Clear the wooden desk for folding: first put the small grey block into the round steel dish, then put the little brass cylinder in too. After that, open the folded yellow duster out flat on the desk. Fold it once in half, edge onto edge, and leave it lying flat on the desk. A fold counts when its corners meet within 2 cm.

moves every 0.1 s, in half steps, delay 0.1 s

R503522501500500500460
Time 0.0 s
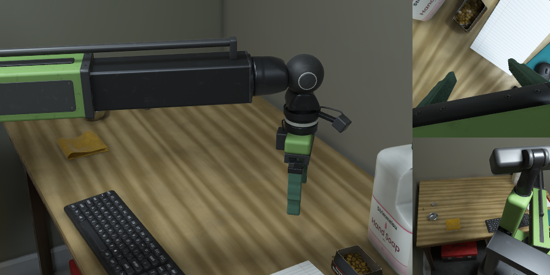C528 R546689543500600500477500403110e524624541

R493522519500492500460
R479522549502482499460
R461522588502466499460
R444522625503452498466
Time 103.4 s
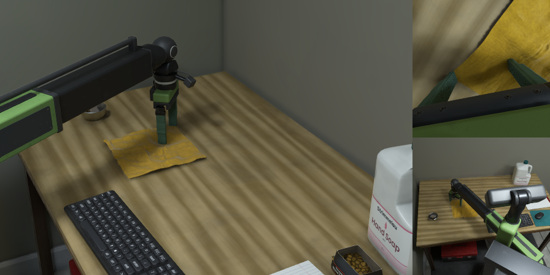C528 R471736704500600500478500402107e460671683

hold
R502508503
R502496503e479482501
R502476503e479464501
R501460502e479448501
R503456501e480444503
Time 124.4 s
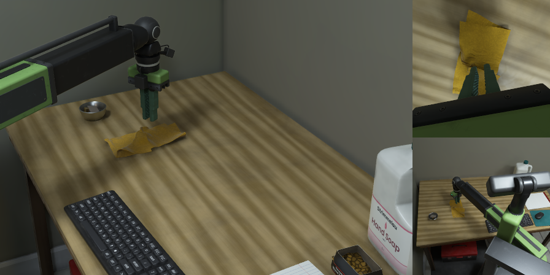C528 R460719694498600500588501452014e451653673

R529512468501434502500
R518512479501458502500
R510512489
R505512497500490500500
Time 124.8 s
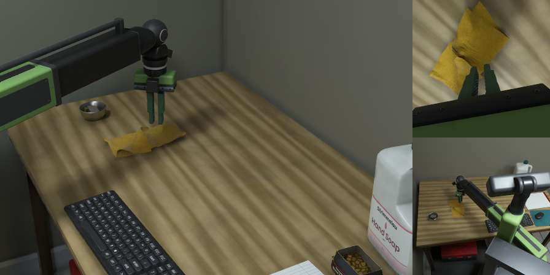C528 R465719689497600500599503488014e455653668

hold
R503512501
hold
hold
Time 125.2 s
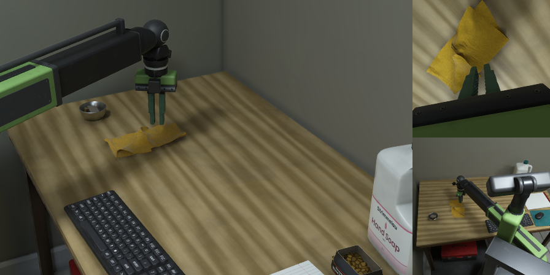C528 R465719689498600500600502492014e455653668

R502522499e482510504
R502538499e482526504
R502558499e482544504
R503576501e482556504
R501586502e480562506
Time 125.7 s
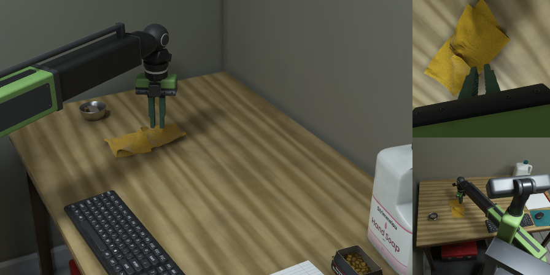C528 R465723688498600500600502492014e455656668

R501588502e480564506
R501582502e482564504
R503568501e482556504
hold
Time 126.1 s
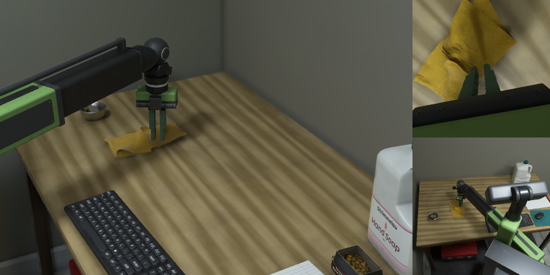C528 R465733689498600500600502492014e455666668

hold
hold
R500512500
hold
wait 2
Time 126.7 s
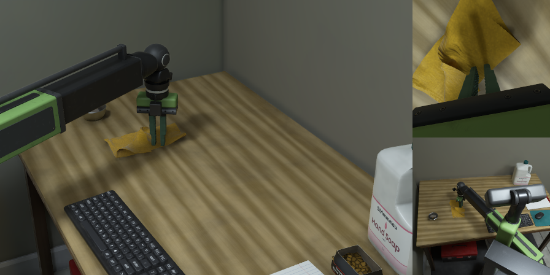C528 R465736689498600500600502492014e455670668

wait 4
R496512500500500500515
R488512500500500500531
R482512502
R478512502500500500529
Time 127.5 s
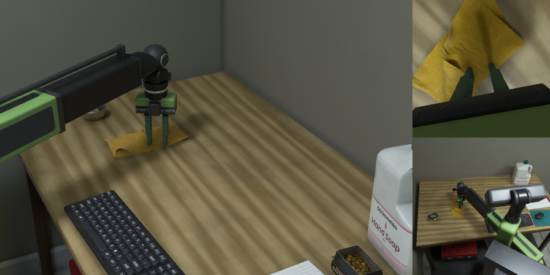C528 R464736689498600500600502492039e454670668

R476512503
R476512503500500500518
R476512503
R476512503500500500517
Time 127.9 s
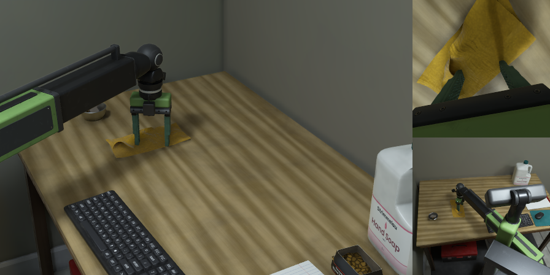C528 R460736689498600500600502492077e451670668

R476512503
R476512503500500500517
R475512501
R476512503
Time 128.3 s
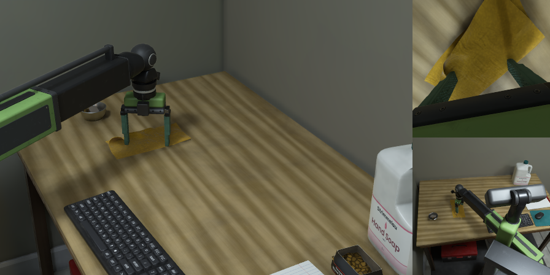C528 R457736689499600500600501492108e447670668

hold
R488512503
hold
R498512501
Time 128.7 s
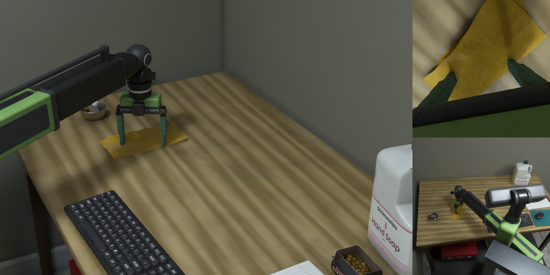C528 R454736689499600500600501492108e444670668

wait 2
R501508502
R501494502e484482505
R501476502e484466505
R502458499e484450505
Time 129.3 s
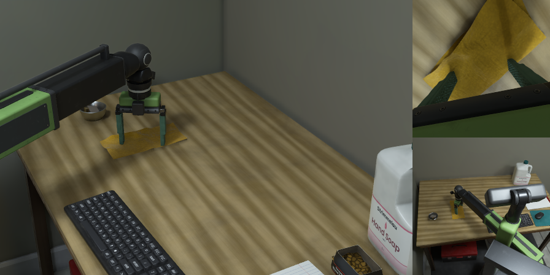C528 R454735690499600500600501492107e444670668

R502450499e483440506
R502458499e482446504
R503474501e480464506
hold
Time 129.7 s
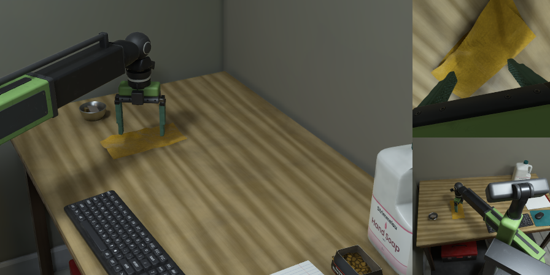C528 R454727689499600500600501492107e444662668

hold
hold
hold
R490510506500488500460
R476510515499474498460
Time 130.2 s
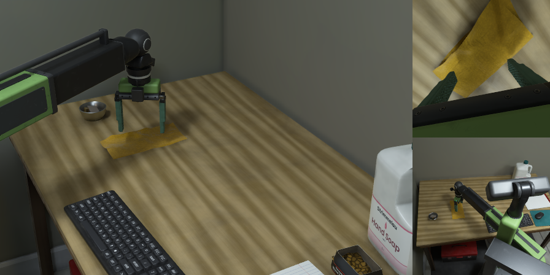C528 R454725689499600500600501492107e444660668

R460510527501456497460
R450510533501442497460
R442510539502434496460
R440510540501432494460
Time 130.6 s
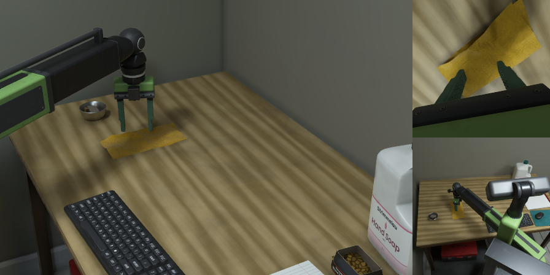C528 R449725692500600500600500510059e439660670

R447510536500440496469
R457510529501452497500
R474510519499468498500
hold
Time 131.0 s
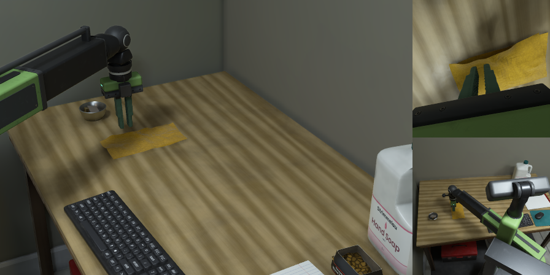C528 R441726698502600501591498541014e430660675

hold
hold
hold
hold
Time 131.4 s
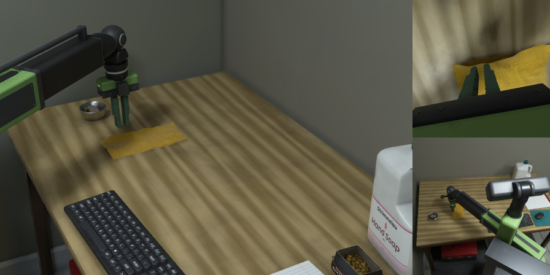C528 R439726699503600501587497548014e429660676

R502514499
R502528499e482518502
R502546499e482536502
R501560502e480550503
R501566502e480558503
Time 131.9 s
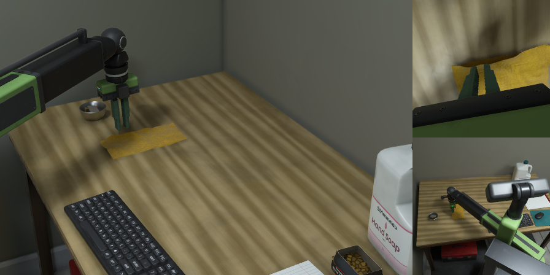C528 R439728699503600501588497548014e429662676

R501558502e480550503
hold
hold
hold
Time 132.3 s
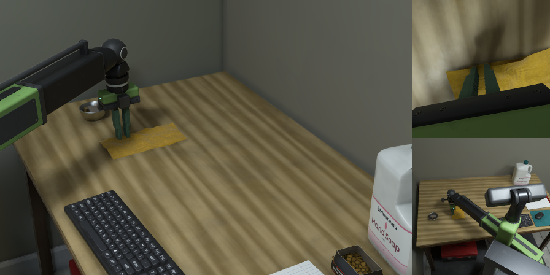C528 R439736699503600501588497548014e428669676

R502510499
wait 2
R509510504501500502516
R516510507501500502531
R522510510
R524510511499500503534
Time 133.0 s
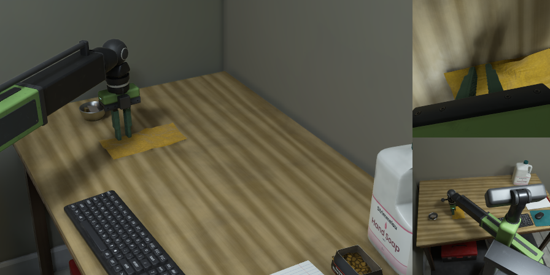C528 R439736699502600501588498548027e429670676

R525510513
R525510513499500503520
R525510513
R523510514500500500517
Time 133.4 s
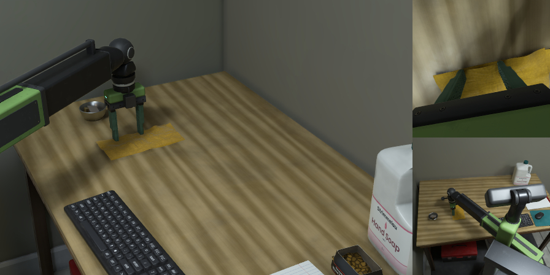C528 R443736701501600501588499548075e433670678

R526510515
R526510515500500500518
R526510515
R522510512
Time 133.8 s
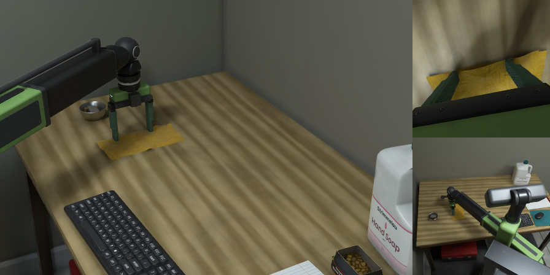C528 R446736703501600500588499548105e437670680

R518510510
hold
hold
hold
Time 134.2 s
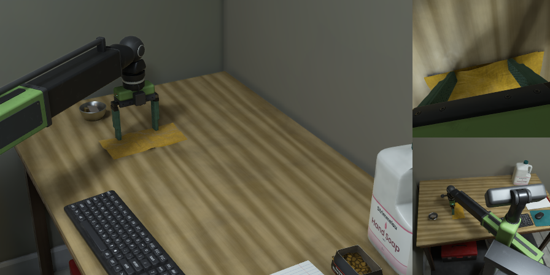C528 R449736705500600500588500548108e439670682

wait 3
R502508499
R502498499e480488503
R503482501e480472503
R503462501e480456503
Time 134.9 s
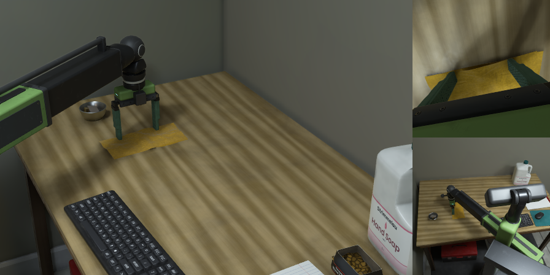C528 R449735705500600501588499548108e439670682

R503444501e480444503
R500434500e480438503
R500432500e480436503
R500432500e480436503
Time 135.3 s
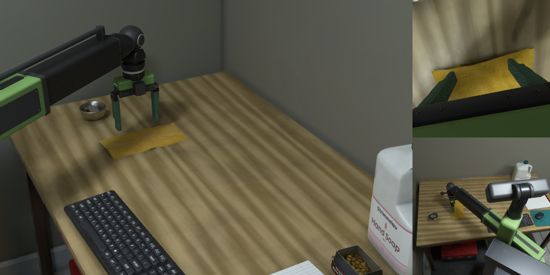C528 R449727705501600501588499548108e440662682

R503432501e480436503
R503432501e480436503
R503432501e480436503
R503432501e480436503
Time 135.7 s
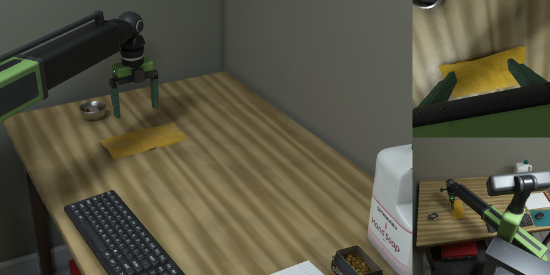C528 R449717705501600501588499548108e440652682

R500436500e479436504
R502444499e479436504
R500460500e479450504
hold
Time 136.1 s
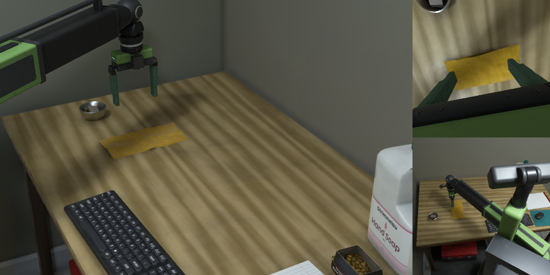C528 R449707705501600501588499548108e440642682

hold
R503506501
hold
hold
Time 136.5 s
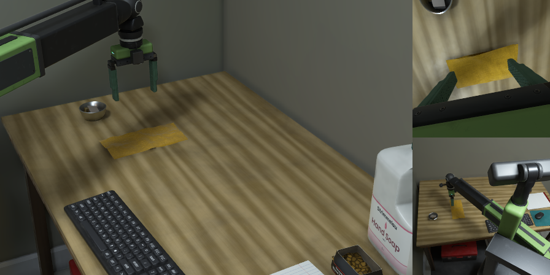C528 R449704705501600501588499548108e440638682

hold
hold
hold
hold
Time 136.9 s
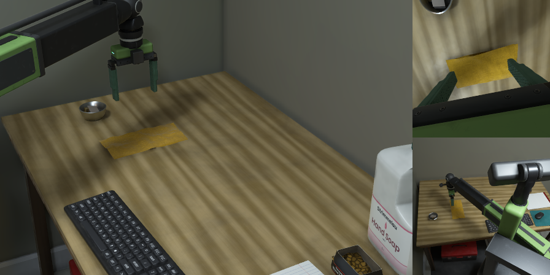C528 R449704705501600501588499548108e440638682

hold
hold
hold
hold
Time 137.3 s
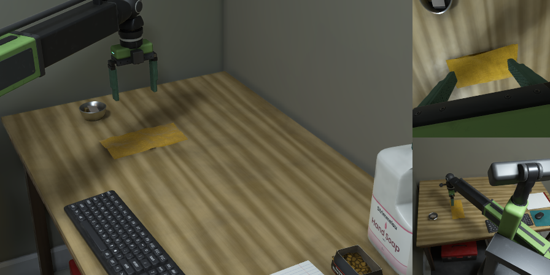C528 R449704705501600501588499548108e440638682

done
